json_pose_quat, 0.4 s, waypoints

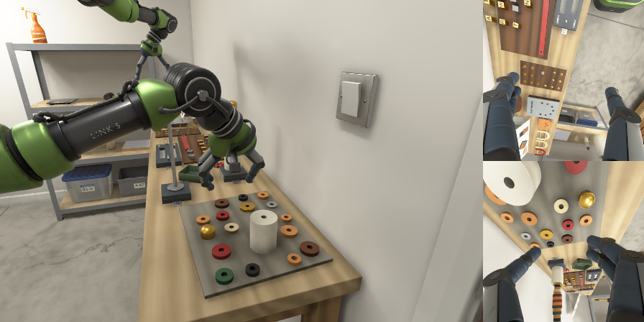R 575 -100 132, 9 41 -91, -97 22 0, 69, tips 0 -44 144, 12 43 145, -12 42 145. L 533 707 298, 0 0 -100, -100 0 0, 126, tips 0 75 145, 12 -74 147, -12 -74 147. Base. Camera 385 -601 383, 37 86 -36, 92 -40 0
{"right": {"position": [0.575, -0.100, 0.132], "rotation": [0.167, -0.609, 0.764, 0.133], "gripper": 0.069, "thumb": [0.000, -0.044, 0.144], "index": [0.012, 0.043, 0.145], "middle": [-0.012, 0.042, 0.145]}, "left": {"position": [0.533, 0.707, 0.298], "rotation": [0.002, 0.707, -0.707, 0.000], "gripper": 0.126, "thumb": [0.000, 0.075, 0.145], "index": [0.012, -0.074, 0.147], "middle": [-0.012, -0.074, 0.147]}, "base": [0.000, 0.000, 0.000]}

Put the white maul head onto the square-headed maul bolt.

{"right": {"position": [0.613, -0.177, 0.118], "rotation": [0.169, -0.586, 0.783, 0.126], "gripper": 0.070, "index": [0.012, 0.044, 0.145], "middle": [-0.012, 0.043, 0.145]}, "left": {"position": [0.533, 0.707, 0.297], "rotation": [0.001, 0.707, -0.707, 0.000]}, "base": [0.000, 0.001, 0.000]}
